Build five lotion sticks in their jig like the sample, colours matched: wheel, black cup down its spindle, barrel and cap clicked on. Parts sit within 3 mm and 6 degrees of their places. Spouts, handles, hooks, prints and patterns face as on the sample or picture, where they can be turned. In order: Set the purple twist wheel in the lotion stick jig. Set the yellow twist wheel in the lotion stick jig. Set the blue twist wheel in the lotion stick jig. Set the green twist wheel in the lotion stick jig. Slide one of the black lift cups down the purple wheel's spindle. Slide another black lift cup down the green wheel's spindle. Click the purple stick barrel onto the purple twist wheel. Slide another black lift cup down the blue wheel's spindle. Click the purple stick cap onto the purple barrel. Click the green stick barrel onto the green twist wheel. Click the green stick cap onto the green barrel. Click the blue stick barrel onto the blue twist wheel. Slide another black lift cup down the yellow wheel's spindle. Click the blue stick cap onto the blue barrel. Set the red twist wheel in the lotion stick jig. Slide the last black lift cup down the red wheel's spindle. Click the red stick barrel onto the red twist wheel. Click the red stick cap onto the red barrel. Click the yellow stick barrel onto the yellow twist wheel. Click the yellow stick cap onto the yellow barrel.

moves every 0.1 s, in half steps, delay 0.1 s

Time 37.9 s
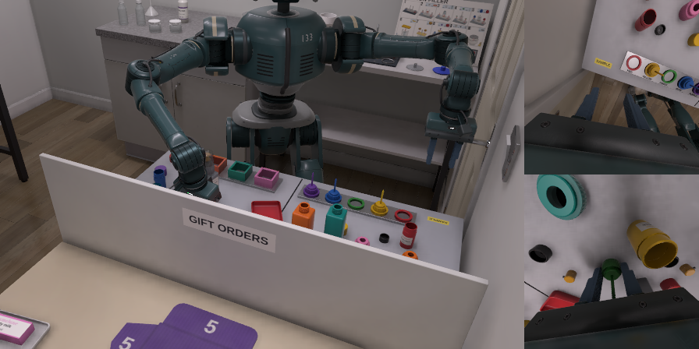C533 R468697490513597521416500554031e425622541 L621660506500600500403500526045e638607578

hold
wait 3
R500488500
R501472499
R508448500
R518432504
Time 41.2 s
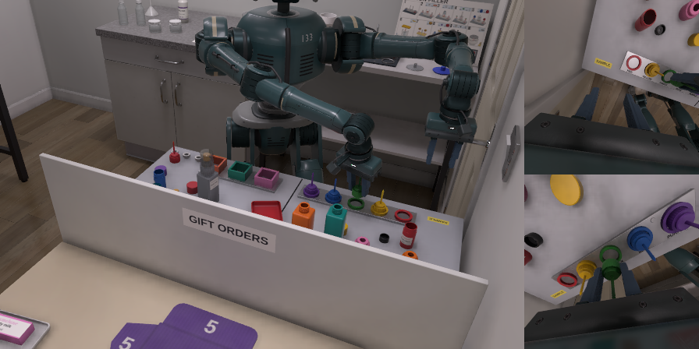C533 R572688509517597518426500567031e502623542 L621660506500600500403500526045e638607578

R499508499
R500504500
hold
hold
hold
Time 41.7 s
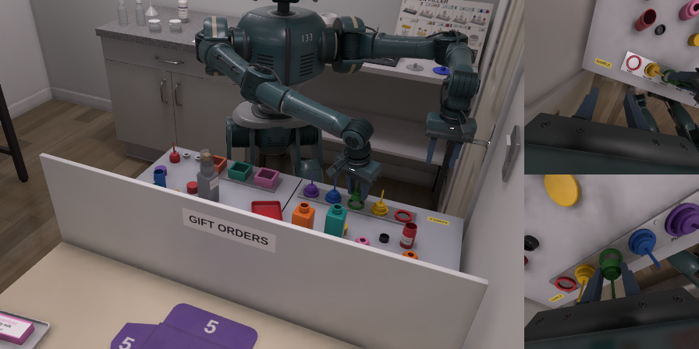C533 R572690509517597518426500567031e502624542 L621660506500600500403500526045e638607578

R500504500
R500510500
R500514500
R499516501
R499516501
R500516500
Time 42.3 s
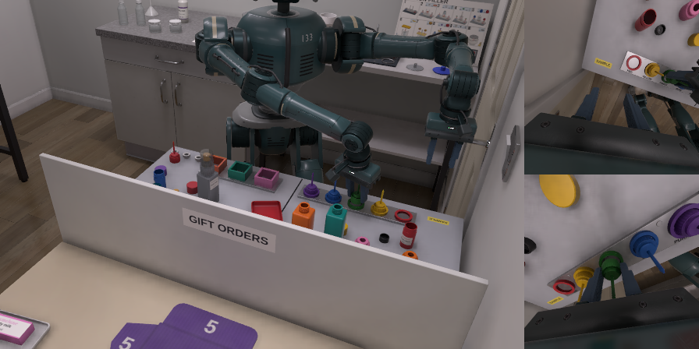C533 R572693509517597518426500567031e502626542 L621660506500600500403500526045e638607578

R501514499
R500510500
R499506499
R499502499
hold
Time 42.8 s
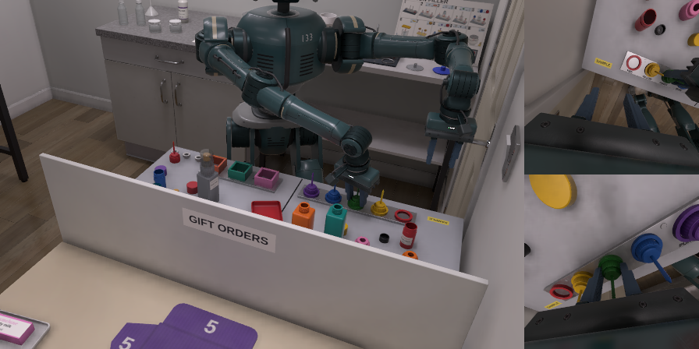C533 R572695509517597518426500567031e503628543 L621660506500600500403500526045e638607578

hold
R500502500500500500514 L492504491500496500500
L482508484499492499500
R500500500 L468514473501484499500
R499498501 L456518465500476500493
R499486499 L449522457500470500500
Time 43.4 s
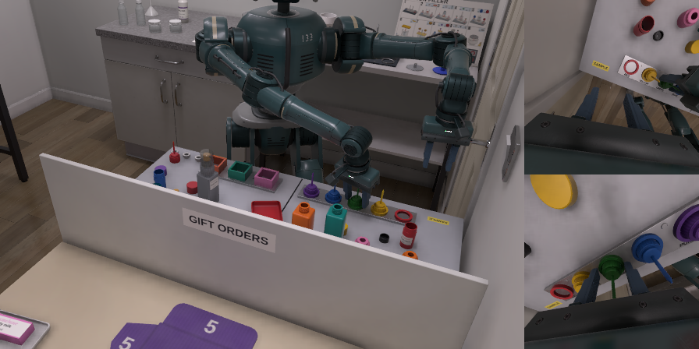C533 R572695509517597518426500567045e503627543 L616662501500600501401500517045e633608572

R499470499 L448522456500466500500
R494446500 L446522455500464500500
R486422500 L448522456500464500500
R465410499499492501500 L448524456500464500500
R443410500496482504500 L446528457499464499500
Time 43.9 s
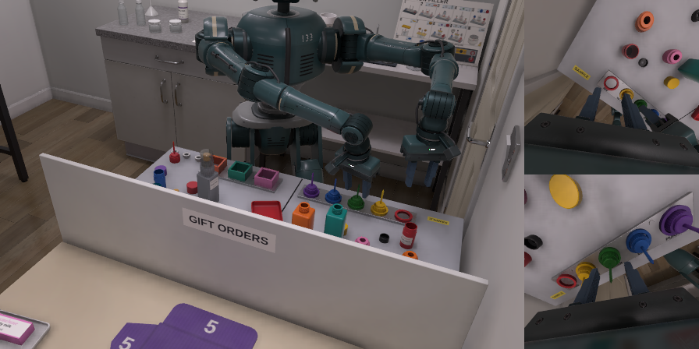C533 R569682509517597518426501567045e496617539 L602668490500600501401501485038e620611560

R422424498494472506500 L445538453499464499500
R408440498494468506500 L445548453500466500500
R402458496493464504500 L452556460500472500500
R405470496493462504492 L463560469497480500500
R409478497493462504500 L477556480497488500500
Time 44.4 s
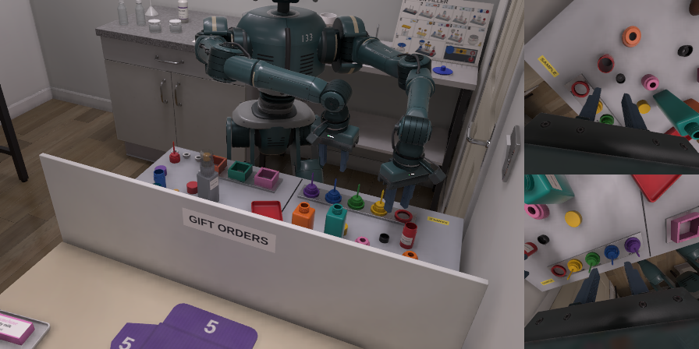C533 R547665508509599515410501544045e474604534 L588680478501600501410501456038e602619550

R411484496493462504500e424474500 L489548489500494500500
R412486497492462503500 L494536494
R415488497492464503500 L499526499
R418488497490464501500 L500516500
R419486496490464501500 L500508500
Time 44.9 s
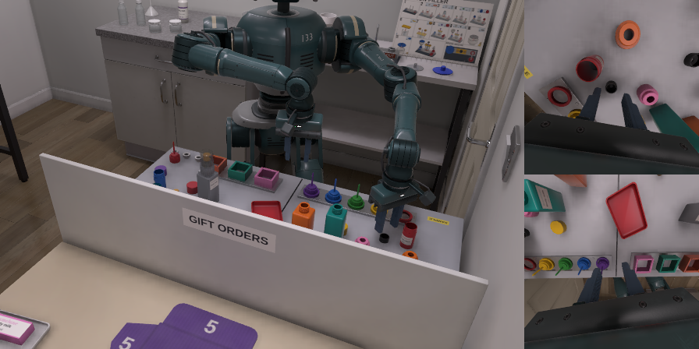C533 R524660508502600508401501510037e453599535 L586690476501600501412501453038e598624549

R419486496490462501500 L500504500
R421488494492462500500
R422488496492464500500
R421486497490464499500
R421486497492462497500
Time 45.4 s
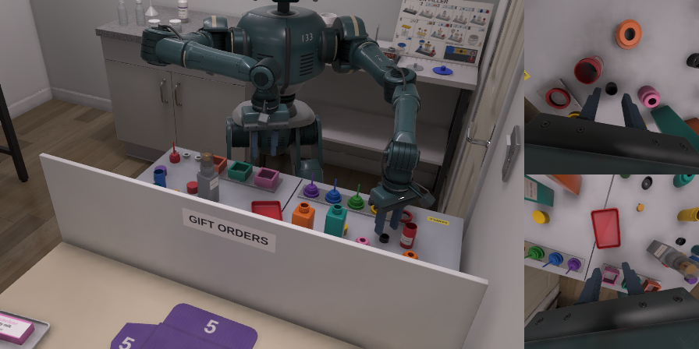C533 R502657507501600499403501476037e432599541 L586691476501600501412501453038e598625549

R419486496492462497500
R419486496492464497500
R419486496493464496500e429508548
R417488496493462496500
R415490497492462494500
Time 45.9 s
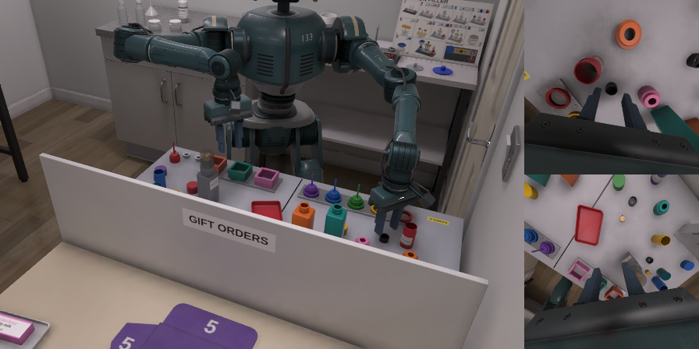C533 R480653506507599492417501444037e412602553 L586691476501600501412501453038e598625549

R412496497493464493500
R408508498494464494500
R408530498494464494500
R415552497494468494500
R435578497497478497500
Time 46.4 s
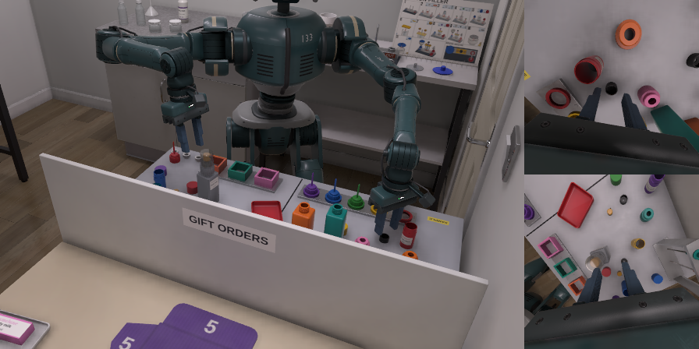C533 R456656506516598489440500420037e397611569 L586691476501600501412501453038e598625549

R462594499499490499500
R483600500500496500500e491518511
R494596500
R501578499
R501562501
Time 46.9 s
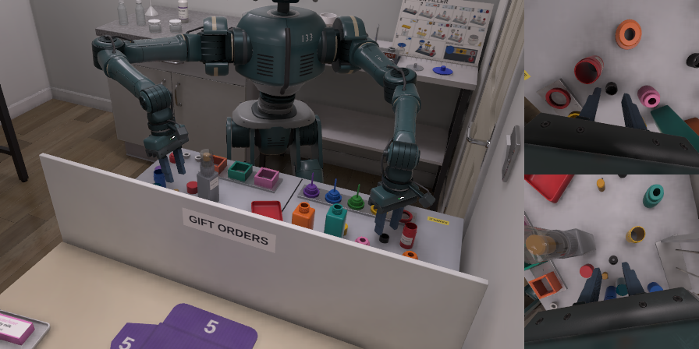C533 R448681505518598489447500415037e395617571 L586691476501600501412501453038e598625549

R500542500
R500530500
R500518500
R500510500
R500504500
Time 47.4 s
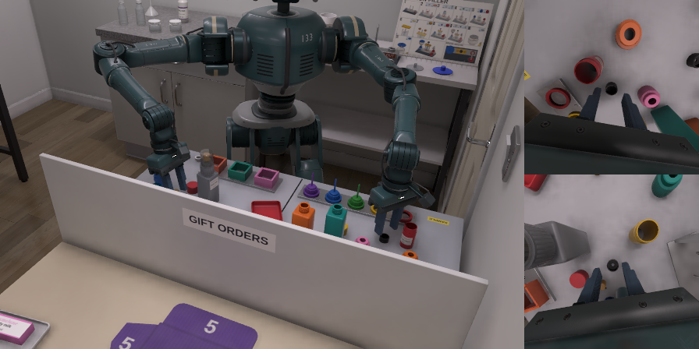C533 R449690506518598489446500416037e395619570 L586691476501600501412501453038e598625549

hold
hold
R500510500
R500522500
R500532500
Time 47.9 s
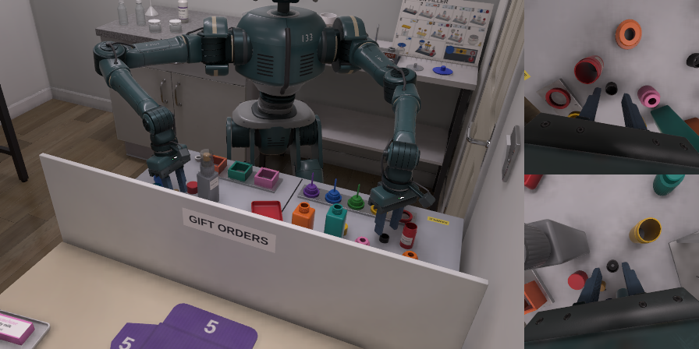C533 R448693506517598489446500416037e396620570 L586691476501600501412501453038e598625549

R501534499
R501526499
R500518500
hold
hold
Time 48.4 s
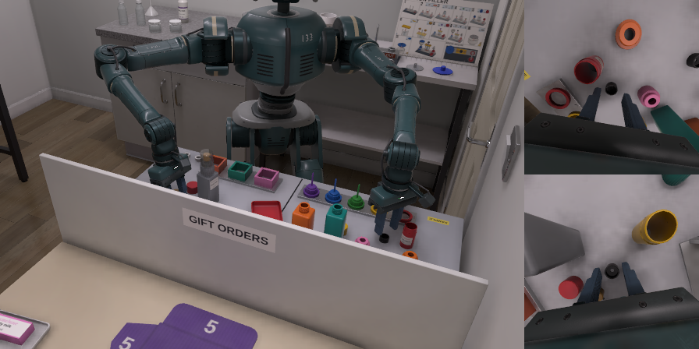C533 R449699505517598489446500416037e396622568 L586691476501600501412501453038e598625549

hold
R500500500499500499478
hold
R499500501500500500500
hold
hold
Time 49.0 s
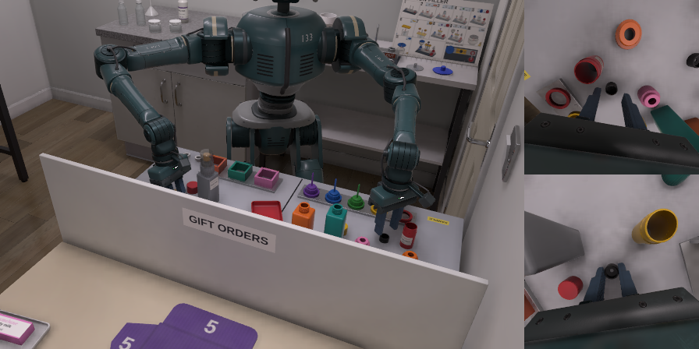C533 R449699506518598489446500416024e396622569 L586691476501600501412501453038e598625549

hold
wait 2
R500488500
R500474500
R501448499
R501426499
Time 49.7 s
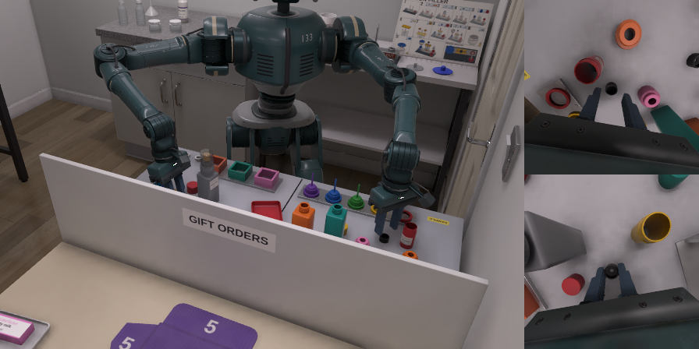C533 R449693505518598488446500416023e395620570 L586691476501600501412501453038e598625549

R500408500
R500400500e497472508
R503394500
R510394501
R528404506
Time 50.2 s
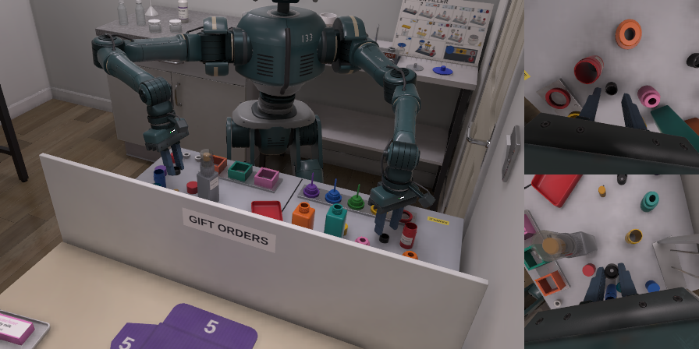C533 R449666505518598488446500416023e395614572 L586691476501600501412501453038e598625549

R552416510
R576436514
R592460516e535468456
R602480517e543466452
R606492519
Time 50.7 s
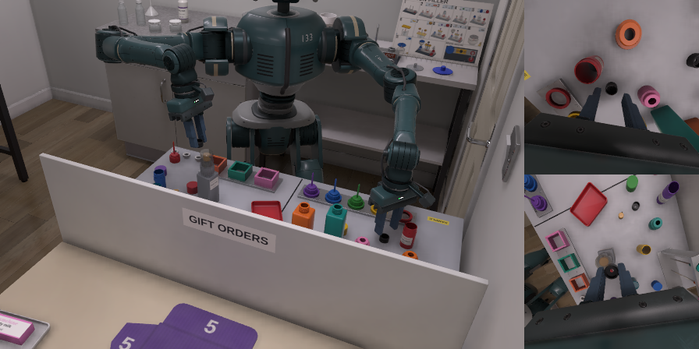C533 R470651509518598489446500416023e403606562 L586691476501600501412501453038e598624549

R606504519
R605510517
R603514519
R605514520e571480452
R606514519
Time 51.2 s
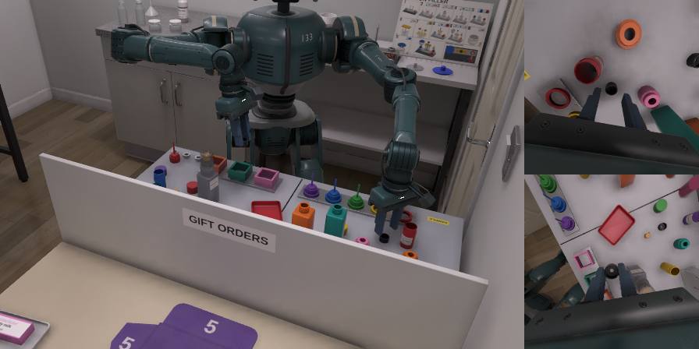C533 R499653514518598489446500416023e419601548 L586691476501600501412501453038e598625549

R605514517
R603518519
R600522519
R600530519
R596538517e591504475
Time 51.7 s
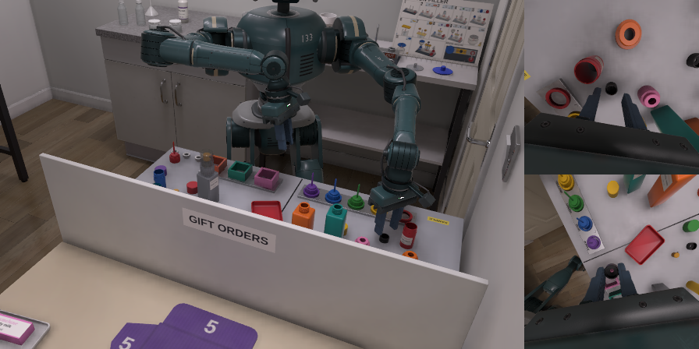C533 R527659519518598489446501416023e443600537 L586691476501600501412501453038e598625549

R582548514
R564552510
R540550506
R520544503
R507536501
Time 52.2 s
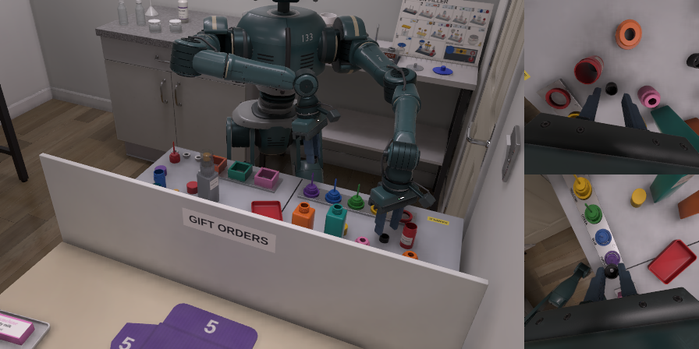C533 R542672521518598489446501416023e458604533 L586691476501600501412501453038e598624549

R503526500
R500518500
R500510500
hold
hold
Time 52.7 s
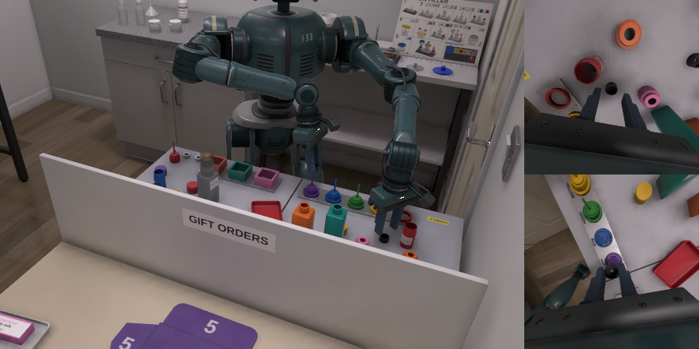C533 R542676521518598489447501416023e459607533 L586691476501600501412501453038e598624549

hold
R499504499 L500510500
R499510499 L500520500
R499514499 L500530500
R500516500 L503530500
R499520501 L503526500
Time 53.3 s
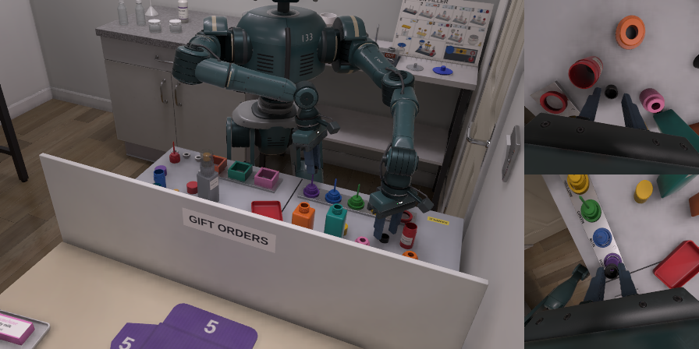C533 R542679521519598489447501416023e459608532 L586697476501600501412501453038e597628548

R499522501 L500516500499500499477
R500528500 L499508499
R500532500 L500502500
R500532500
R500530500
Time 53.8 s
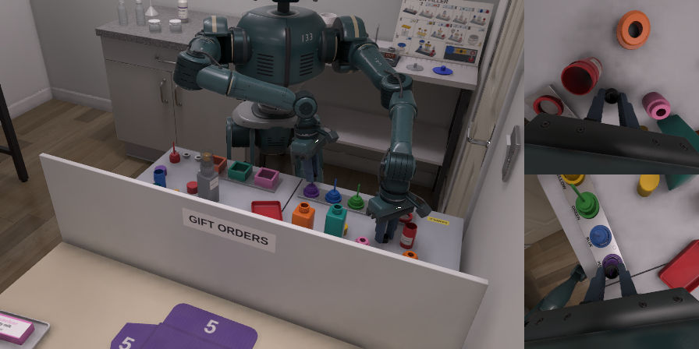C533 R542686521518598489447501415023e460612532 L586699476501600500412501453024e596629549

R500526500
R500518500
R500508500
hold
hold
R500502500501500501514 L500492500
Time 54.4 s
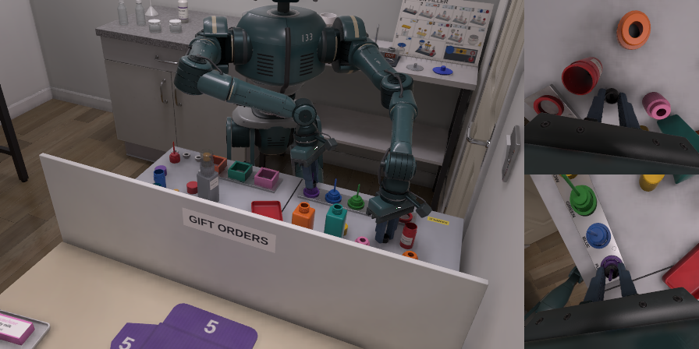C533 R542690521519598489446501416023e460614531 L586699476502600500412501453023e596629549

L500482500
L500464503
R501496501 L497448508
R501484501 L491434523501504501500
R499470499 L487428535501510501500
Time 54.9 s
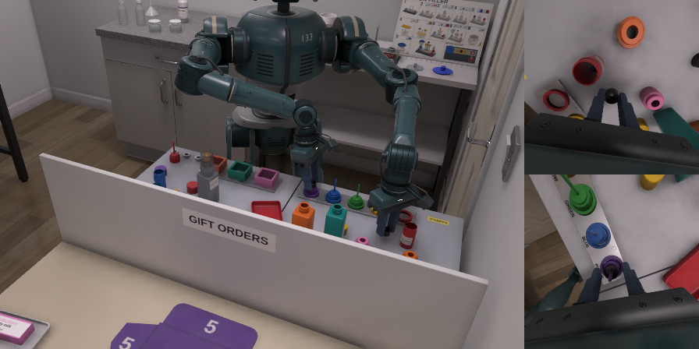C533 R542690521518598490446501416037e460614532 L586690477502600500412501453023e602622550

R490448490499502499500 L480430551500516500500e558444527
R477432477499508499500 L474440562500520500500e555448530
R459430453497518497500e455460511 L472450571501522501500e552458533
R441442435497526494500e442470513 L472458573501524501500
R431460422496532493500e435482514 L472466573500524500500
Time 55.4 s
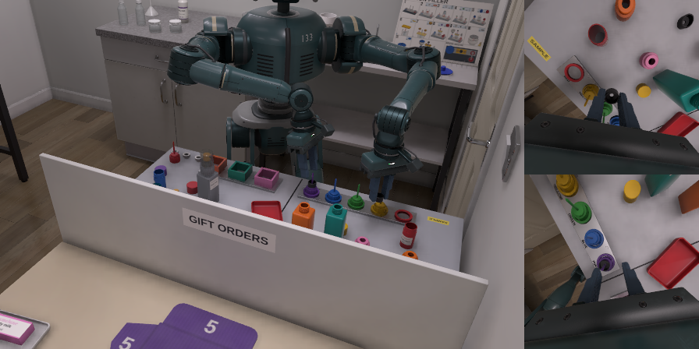C533 R535675514519597486439500421037e451606534 L580674493501600499405501469023e617609558

R427474421493536493508 L472478571500522500500
R429484421492536494500 L476494561503518500500
R432490423492536494500 L480508548503514500500
R432494426492538494500 L486520531501508501500
R434492428490538496500 L493526516500504500500
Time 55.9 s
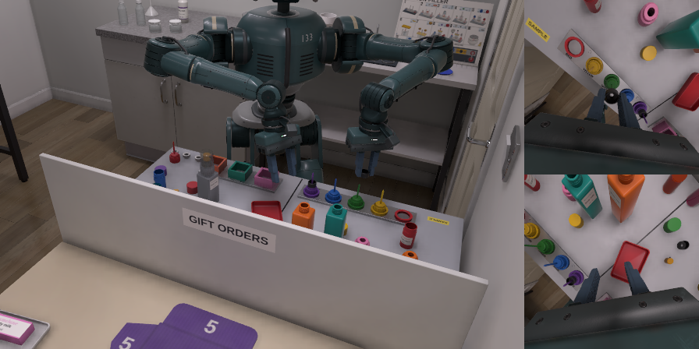C533 R516669493518595474417501445045e437605537 L573671509501600499401501485023e623607563

R434492428490538496500 L497524506
R434494428490536496500 L500518500
R432494429490536496500 L500512500
R432494429490538499500e493496504 L500506500
R431494428490538499500
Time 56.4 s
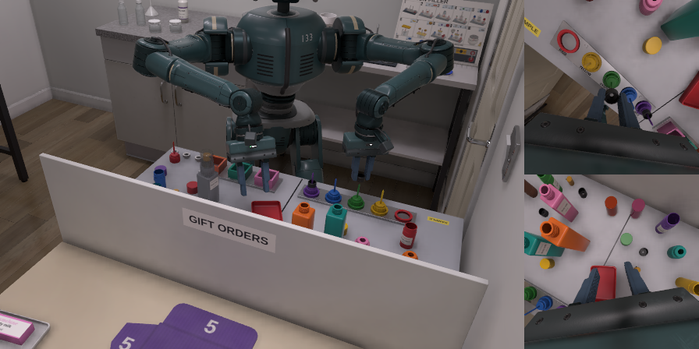C533 R498667474510591461403501477045e432606539 L573676510501600499401501486023e624609563

R431494425489536500500
R425502422489536500500
R424510423490536501500
R428524428490532501500
R441534438492526500500
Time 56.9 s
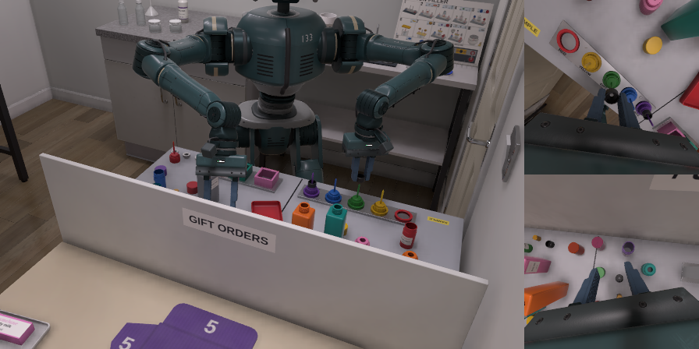C533 R478668454495587452401500511045e434609538 L573676510501600499401501486023e624609563

R458544457496516501500
R475546474497508500500
R490538487
R497528494499500501500
R500518500
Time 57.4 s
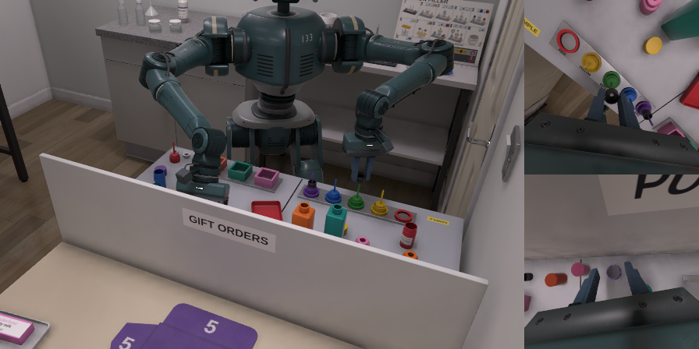C533 R469679445490586450402500521045e437616536 L573676510501600499401501486023e624609563

R501510501
hold
R500502500
hold
hold
R500510500 L500506500
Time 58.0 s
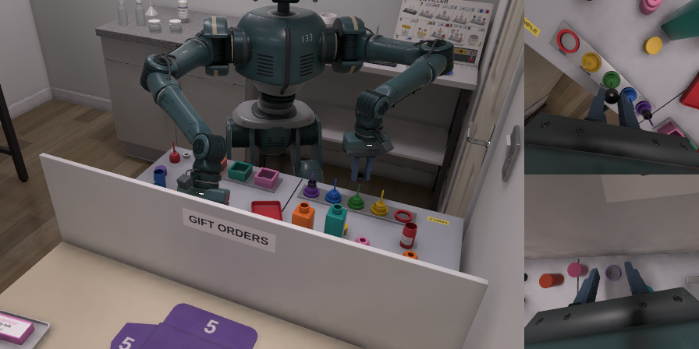C533 R469681446489586450402500521045e437616536 L573676510501600499401501486023e624609563

R501520501 L500512500
R500532500 L501516499501500501500
R501538499 L501516499
R501538499 L500518500
R501534501 L500522500
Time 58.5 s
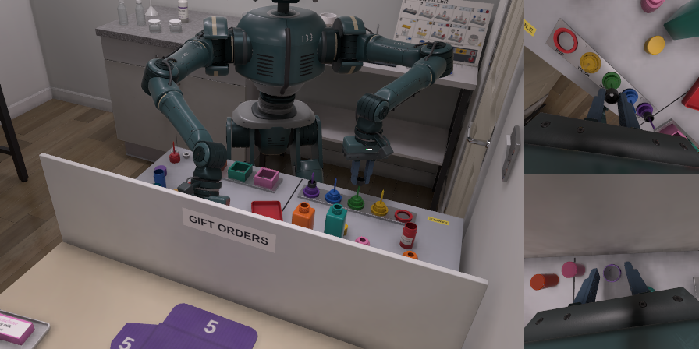C533 R469688446489586450402500521045e439620535 L573679510500600500401500486023e624611563

R500524500 L500528500
R500516500500500500476 L500532500
R500506500 L500534500
R500502500 L500530500
L500524500
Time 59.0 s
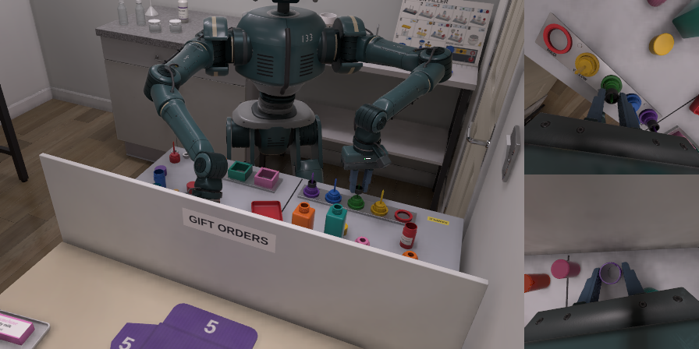C533 R469693446489586450402500521032e439622535 L573687510501600500401501486023e623615562

L500518500
L500510500
L500504500
hold
hold
R500488500 L500502500500500500514
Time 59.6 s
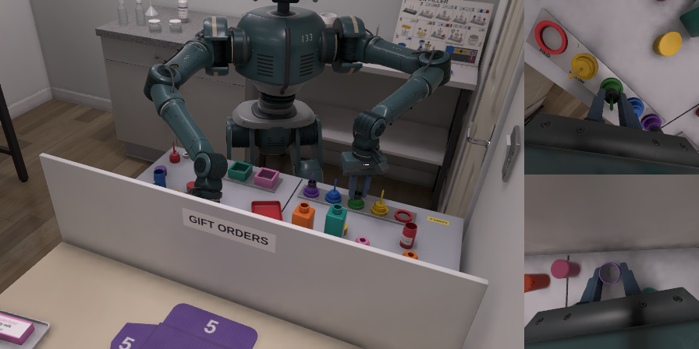C533 R469693446489586450402500521031e439622535 L573690510501600500401501486023e623616561

R503472503e497476503
R511448511500502500500
R523432526 L500498500
R541430544500504500500 L500488500
R556436560500506500500 L500474500
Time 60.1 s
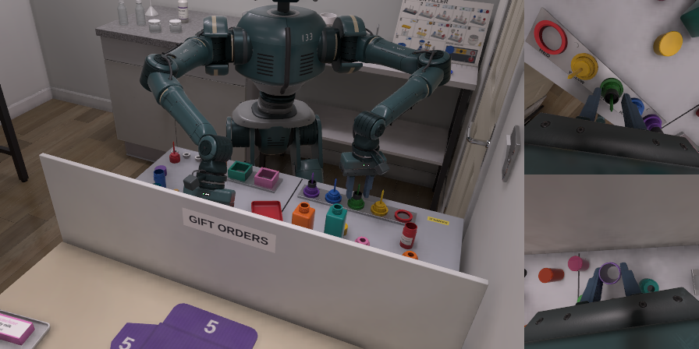C533 R475679451489586450403500523031e437613536 L573690510501600500401501486037e623616561

R566446569500508500500 L503454500
R571456574501508499500 L504434499
R572464578503510500500 L508416494
R573470579501510501500 L517408492500500500508
R576474579500510500500e540468497 L537414483e507460516
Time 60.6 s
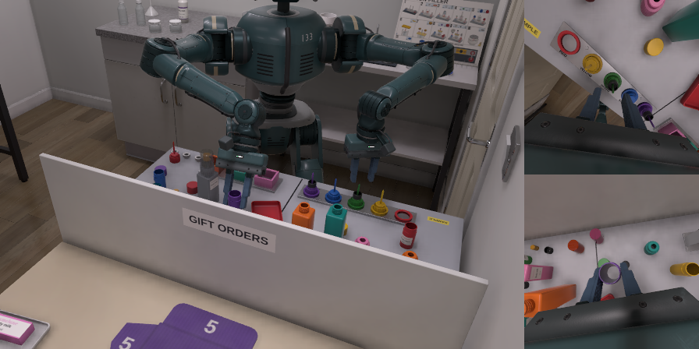C533 R493667471485586451405500530031e440604536 L575671509500600500401500486043e624608564

R575476578500510500500 L554428477
R573474579503510500500 L562450472
R573474579503510500500 L559470472
R575476578500510500500 L547486479
R575478578500510500500 L530492487
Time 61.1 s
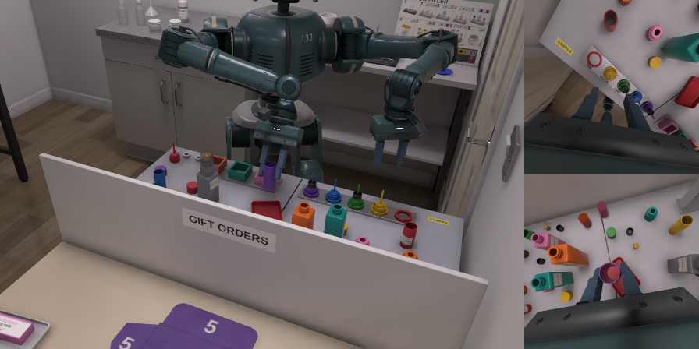C533 R514660492480586453408500539031e454597536 L589659502500600500401500486045e627604567

R575482581500510500500 L514496494
R575488581500510500500
R575502581500510500500e581490507
R572518575501508499500e582500509
R561540564501506499500
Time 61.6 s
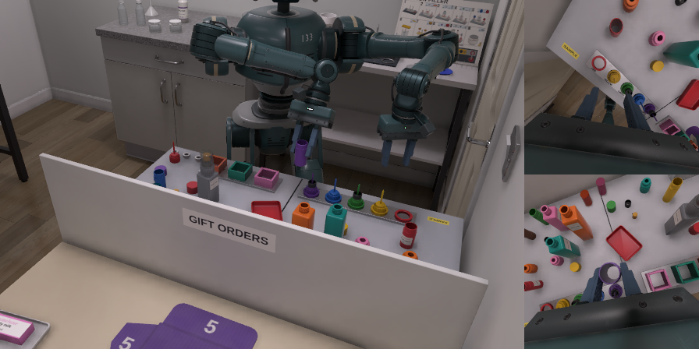C533 R534659513476586455412501547031e474594537 L591658502500600500401500486045e627603567

R545558548500504500500 L499502499
R527560527500502500500
R513554513
R504542504
R501530501
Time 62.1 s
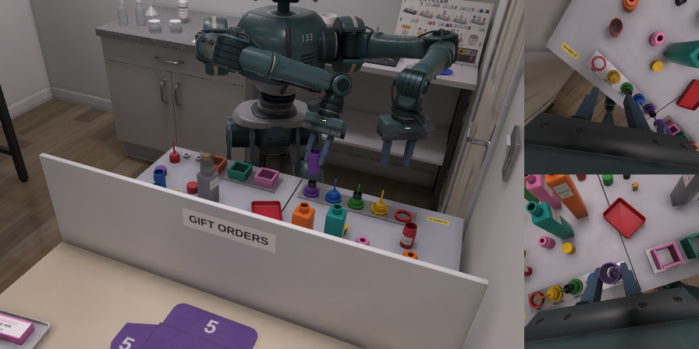C533 R541673520475586456413500549031e484602537 L591659501500600500401500486045e627604567

R500518500
R500510500
hold
hold
hold
R500508500
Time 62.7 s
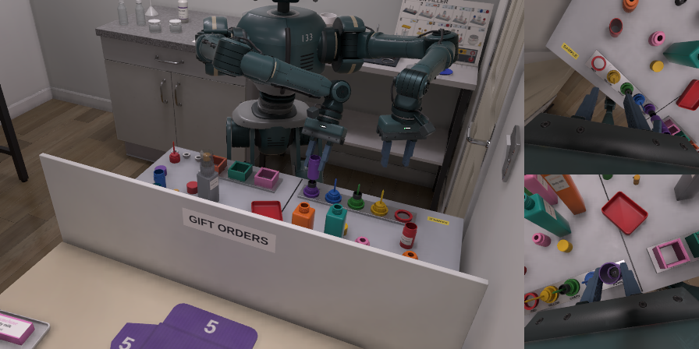C533 R541676520475586456413500549031e484603537 L591659501500600500401500486045e627604567

R499516499
R500520500
R500520500
R500520500
R499520499
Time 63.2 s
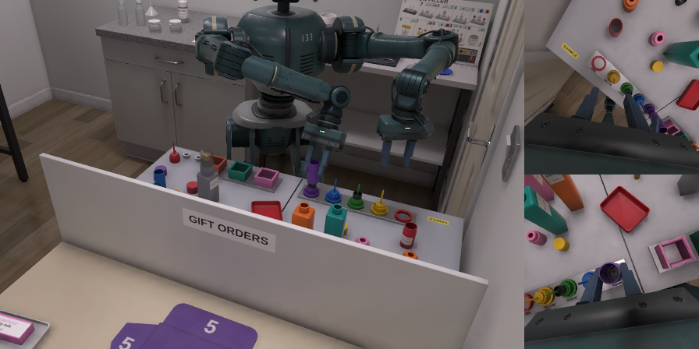C533 R541681520475586456413500549031e485606536 L591659501500600500401500486045e627604567

R500518500
R500518500
R500516500
R500512500
R500510500
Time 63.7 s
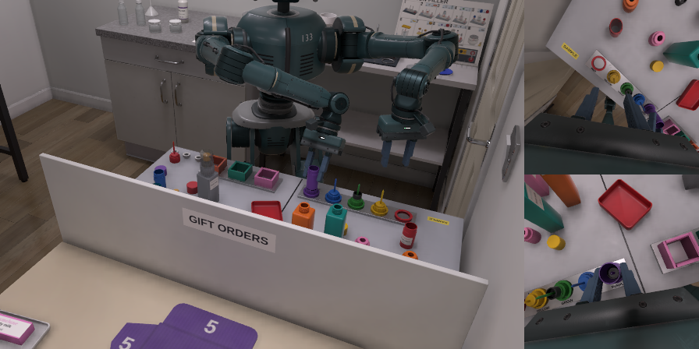C533 R541685520475586456413500549031e486608536 L591659502500600500401500486045e627604567

hold
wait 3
R500512500
R499518501
R499522501
R497524500503498500500
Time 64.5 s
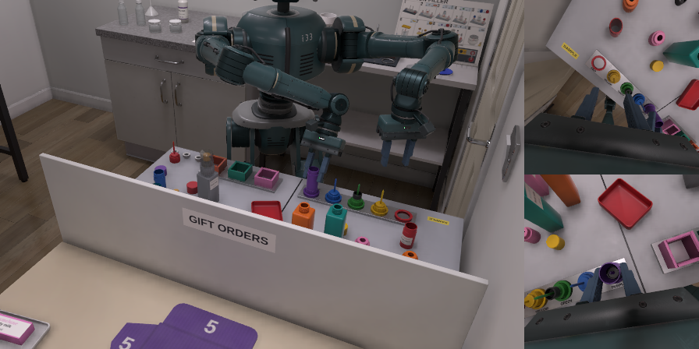C533 R541685520475586455413501549031e486609536 L591658502500600500401500486045e627604567

hold
hold
R497518500
R499512499
R500510500
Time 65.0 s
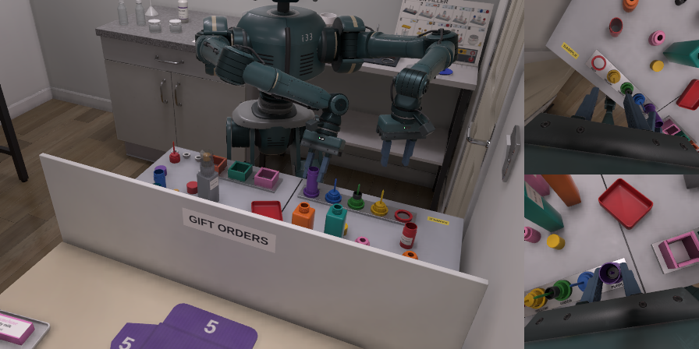C533 R541685520475586455413501548031e486609536 L591659502500600500401500486045e627604567

hold
hold
R500506500501500499515
R500504500
R499500499
R500494500
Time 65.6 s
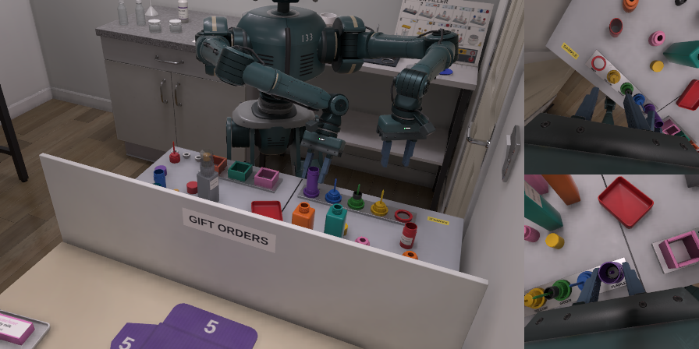C533 R541686520476586456413500549046e486609536 L591659501500600500401500486045e627604567

R500484500
R500472500
R499446499
R496424499503500500500
R487416493510500496500
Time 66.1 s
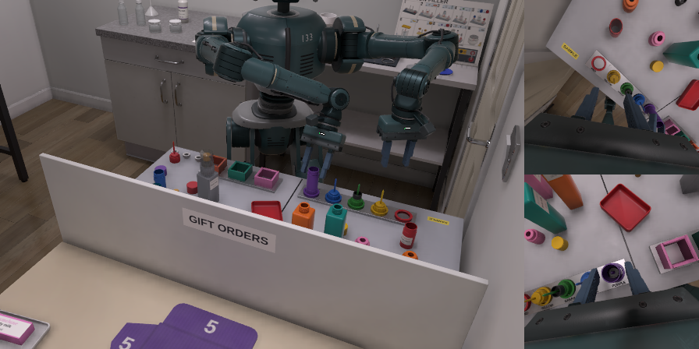C533 R541677520476586456413501548046e483603536 L591659501500600500401500486045e627604567

R479422487520500489500
R472444486528500486500
R470468484531500483500
R472486486533500482500
R472492486533500482500
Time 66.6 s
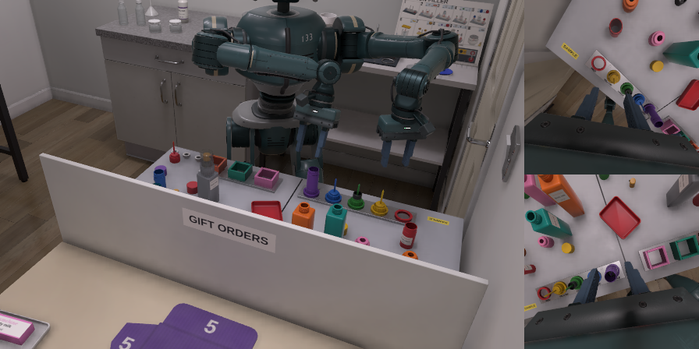C533 R534662517487596475413501548046e466600534 L591659501500600500401500486045e627604567

R473494484531500483500
R475494486528500486500
R480496489520500489500
R487496493511500494500
R494498497
